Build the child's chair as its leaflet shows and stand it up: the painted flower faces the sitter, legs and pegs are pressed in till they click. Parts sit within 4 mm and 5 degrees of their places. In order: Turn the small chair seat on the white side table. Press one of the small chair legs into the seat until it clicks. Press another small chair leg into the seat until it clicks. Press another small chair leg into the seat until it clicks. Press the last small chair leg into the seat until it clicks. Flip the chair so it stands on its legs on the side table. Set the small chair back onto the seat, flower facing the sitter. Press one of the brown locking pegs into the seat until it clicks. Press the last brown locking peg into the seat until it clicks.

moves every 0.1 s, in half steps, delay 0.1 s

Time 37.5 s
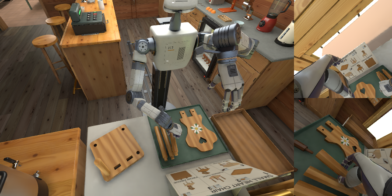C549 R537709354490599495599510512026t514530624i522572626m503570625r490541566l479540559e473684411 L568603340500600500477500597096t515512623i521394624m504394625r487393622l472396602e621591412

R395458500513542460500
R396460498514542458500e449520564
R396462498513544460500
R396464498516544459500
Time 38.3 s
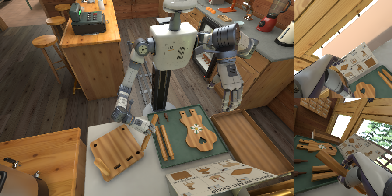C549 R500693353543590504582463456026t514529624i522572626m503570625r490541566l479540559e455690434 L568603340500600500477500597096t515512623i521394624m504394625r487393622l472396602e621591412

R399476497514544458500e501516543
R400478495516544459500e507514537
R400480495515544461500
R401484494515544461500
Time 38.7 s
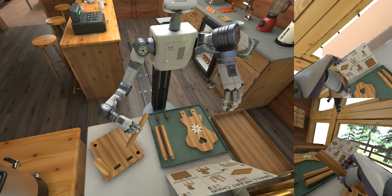C549 R482688352566575496554449433026t514529624i522572626m503570625r490541566l479540559e454693442 L568603340500600500477500597096t515512623i521394624m504394625r487393622l472396602e621591412

R402486495513542460500
R403488493514542458500
R403488493514544458500
R404492491514544458500
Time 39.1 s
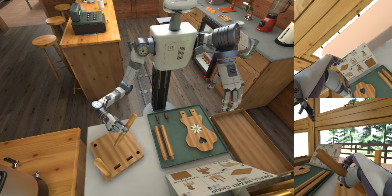C549 R464684350580556481519446418026t514529624i522572626m503570625r490541566l479540559e455695447 L568603340500600500477500597096t515512623i521394624m504394625r487393622l472396602e621591412

R404494491513544460500
R405496489513544460500
R408496488513544460500
R409498486514544458500
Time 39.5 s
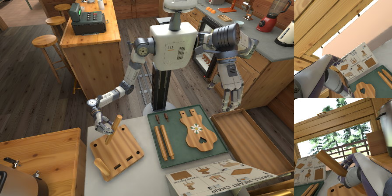C549 R446682348585536462480454413026t514530624i522572626m503570625r490541566l479540559e457696449 L568603340500600500477500597096t515512623i521394624m504394625r487393622l472396602e621591412

R409500486514544458500
R409502486516544459500
R411504486515544461500
R417508484514542462500
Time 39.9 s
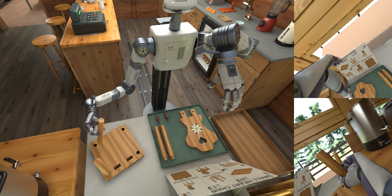C549 R428681345579518441447473420026t513530624i522572626m503570625r490541566l479540559e459697449 L568603340500600500477500597096t515512623i521394624m504394625r487393622l472396602e621591412

R425516485511538463500
R450528489508526475500
R474536494504514487500
R492526498
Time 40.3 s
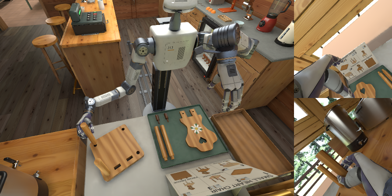C549 R414684341566507425425493434026t513530624i522572626m503570625r490541566l479540559e460697448 L568603340500600500477500597096t515512623i521394624m504394625r487393622l472396602e621591412

hold
hold
hold
hold
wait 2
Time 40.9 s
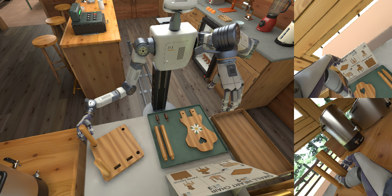C549 R413687341564507424424495436026t513530624i522572626m503570625r490541566l479540559e461697448 L568603340500600500477500597096t515512623i521394624m504394625r487393622l472396602e621591412

R501502498499504502500
R503504499499508502500
R503510499
R502512501498504499500
R500514500
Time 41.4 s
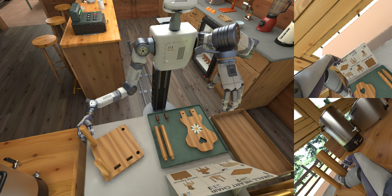C549 R413688341562507421422494438026t513530624i522572626m503570625r490541566l479540559e463698448 L568603340500600500477500597096t515512623i521394624m504394625r487393622l472396602e621591412

R500514500
R500510500
hold
hold
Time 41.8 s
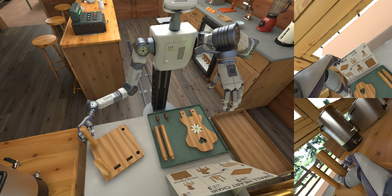C549 R413690341561506421421494439026t513530624i522572626m503570625r490541566l479540559e464698448 L568603340500600500477500597096t515512623i521394624m504394625r487393622l472396602e621591412

hold
R500504500t503515496i501490498m503494498r500500499
R500506500t505530488i500482495m502486495r500500497l500500497
R500510500t507542478i499476492m502479491
R500512500r500500497
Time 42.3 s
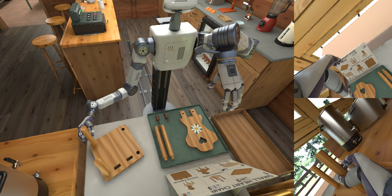C549 R413691341561506421421494439025t515530624i523570626m505570625r490541565l479540559e464698448 L568603340500600500477500597096t515512623i521394624m504394625r487393622l472396602e621591412

R500516500i497476492r500500497l501501498
R500516500m498479491l501501498
R500518500r500500497l501501498
R500522500r500500497l500500498
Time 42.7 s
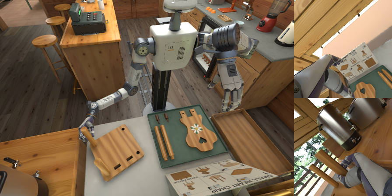C549 R413693341561506421421494439023t516532624i523570626m507569625r490540562l479540555e464698447 L568603340500600500477500597096t515512623i521394624m504394625r487393622l472396602e621591412

R500526500502500501500
R500532500t504539479r500501497l500500498
R500534500
R501534498
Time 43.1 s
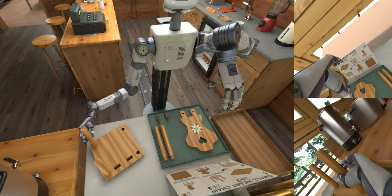C549 R413694341561505421421492439023t519532624i523571626m505569625r490541559l479540553e464698447 L569603340500600500477500597096t515512623i521394624m504394625r487393622l472396602e621591412

R501528498t497539480r499501499l500501499
Rt500539479r499501499
hold
hold
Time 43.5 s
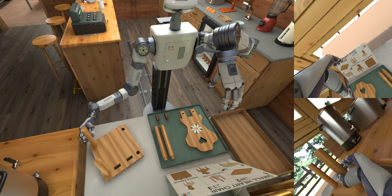C549 R413695341561505421421491439022t522532624i523571626m505569625r490542557l478542551e465698446 L569603341500600500477500597096t515512623i521394624m504394625r487393622l472396602e621591412

R501518498
R501510498
R501504498
R501498498
R501492498
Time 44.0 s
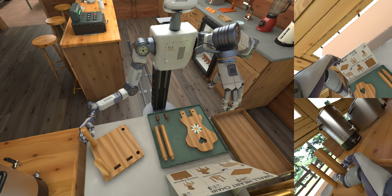C549 R413695341561506421421492439022t522532624i523571626m505569625r490542557l478542551e465698447 L568603340500600500477500597096t515512623i521394624m504394625r487393622l472396602e621591412

R501490498
R501490498
hold
hold
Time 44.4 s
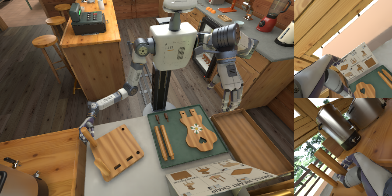C549 R413694341561506421421494439023t520532624i522571626m504569625r490542557l478542551e464699448 L568603340500600500477500597096t515512623i521394624m504394625r487393622l472396602e621591412

hold
hold
R500500500t501522492i500488497m501489496
R500506500t500501500i500500501m500499500
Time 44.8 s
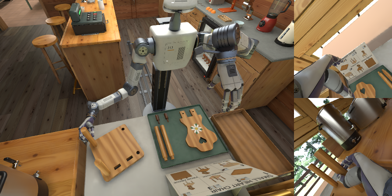C549 R413694341561506421421494439023t520532624i522570626m504569625r490542557l478542551e464698448 L568603340500600500477500597096t515512623i521394624m504394625r487393622l472396602e621591412

R499506502t500498500i500502500m500502500
Rt500496500i500504500m500504500
R497502505t498491500i500505499m500505500r500499502l500499501
R495502511t497491500i501504499m501505500r500500504l500498504
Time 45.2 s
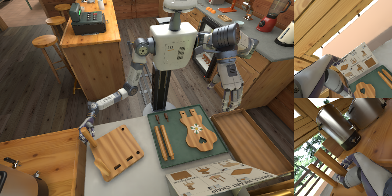C549 R413694341561506421421493439030t520529624i522574626m504573625r490542557l478542551e464698447 L568603340500600500477500597096t515512623i521394624m504394625r487393622l472396602e621591412

R480500532499496502500t496494500i501500499m501501500r500499503l500499503
R474498554498492508500i501496500m502497500r500499506l501498503
R486498565495480520500m501496500r500499505l501499504
R514500558491468531500t499500500
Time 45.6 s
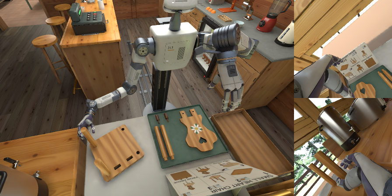C549 R409694348563508423424491436037t516521624i523574625m506574625r490540562l478539555e462698450 L568603340500600500477500597096t515512623i521394624m504394625r487393622l472396602e621591412

R538502545488458539500r500500502
R547504536487456540500r500500502l500500502
R555504529486456542500
R558504526487458540500
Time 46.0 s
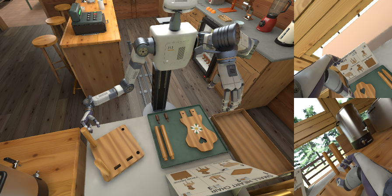C549 R416695357578520440447469421036t515521624i523572626m506572625r490540566l479539559e456697454 L568603340500600500477500597096t515512623i521394624m504394625r487393622l472396602e621591412

R563502522487458540500
R565502521487456540500
R570502516487456540500
R572504513489456541500
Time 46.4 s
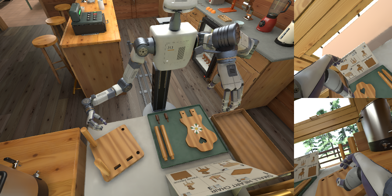C549 R429696362584537460480452415036t515521624i523572626m506572625r490540566l479539559e453695454 L568603340500600500477500597096t515512623i521394624m504394625r487393622l472396602e621591412

R575506510489458541500
R578504509487458540500
R584504506487456540500
R586504502487456540500
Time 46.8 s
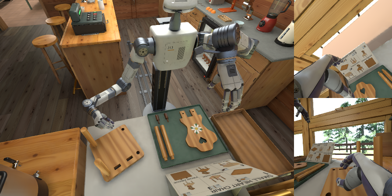C549 R443698365580556478517445418036t515521624i523572626m506572625r490540566l479539559e450694454 L568603340500600500477500597096t515512623i521394624m504394625r487393622l472396602e621591412

R590504497487456540500
R593506497487458540500
R597506494487458540500
R599506493487458540500
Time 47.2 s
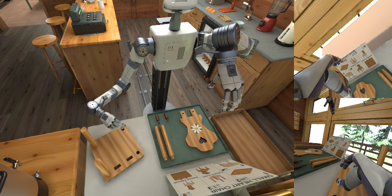C549 R459700365566575494553448433036t515521624i523572626m506572625r490540566l479539559e449693452 L568603340500600500477500597096t515512623i521394624m504394625r487393622l472396602e621591412

R604506488487458540500e507498468
R606506487487458540500e509496460
R611508483487458540500e510494452
R612508481487458540500e511490445
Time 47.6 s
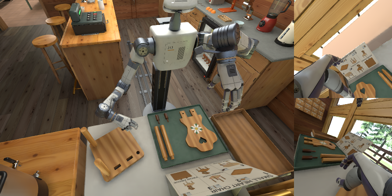C549 R478702364544590502581461455036t515521624i523572626m506572625r490540566l479539559e450692447 L568603340500600500477500597096t515512623i521394624m504394625r487393622l472396602e621591412

R615510478487458540500e518488435
R618508478487458540500e527486426
R621510475487458540500e538484418
R625510472487458540500e549482413
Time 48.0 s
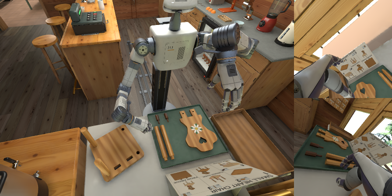C549 R498704360518598503597483483036t515521624i523572626m506572625r490540566l479539559e453690435 L568603340500600500477500597096t515512623i521394624m504394625r487393622l472396602e621591412

R627512469488458539500e563478408
R625514468488460539500e573474411
R617520470488464534500e579474421
R604526475490468531500
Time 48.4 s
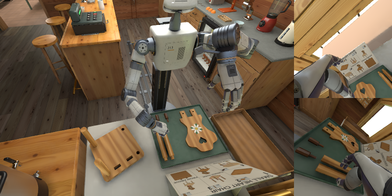C549 R520707354492600497599508510036t515521624i523572626m506572625r490540566l479539559e464686418 L568603340500600500477500597096t515512623i521394624m504394625r487393622l472396602e621591412

R569536482492478521500
R536538491495488511500
R510530498
hold
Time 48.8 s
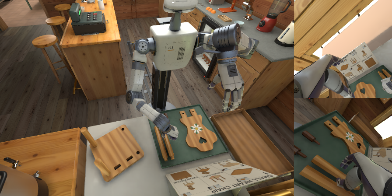C549 R532713350480598491595521522036t515521624i523572626m506572625r490540566l479539559e475683410 L568603340500600500477500597096t515512623i521394624m504394625r487393622l472396602e621591412

hold
hold
hold
hold
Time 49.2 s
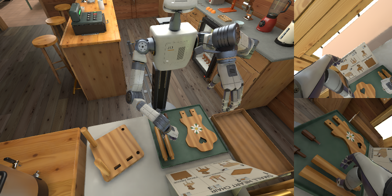C549 R532714351481598490595521522036t515521624i523572626m506572625r490540566l479539559e475684410 L568603340500600500477500597096t515512623i521394624m504394625r487393622l472396602e621591412

hold
R497514501500498500500
R496530503
R498536504
R504530502
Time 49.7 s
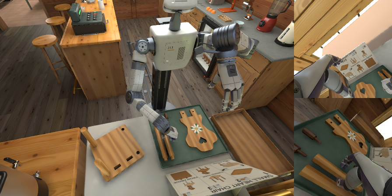C549 R532717351481598490595521523036t515521624i523572626m506572625r490540566l479539559e475684411 L568603340500600500477500597096t515512623i521394624m504394625r487393622l472396602e621591412

R512518503
R518508504
R513504502
R503508499
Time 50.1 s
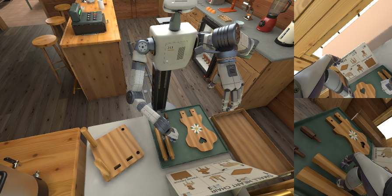C549 R534720351481598490595521523036t515521624i523572626m506572625r490540566l479539559e476685412 L568603340500600500477500597096t515512623i521394624m504394625r487393622l472396602e621591412

R494510499
R494510499
R496506500
R498502499
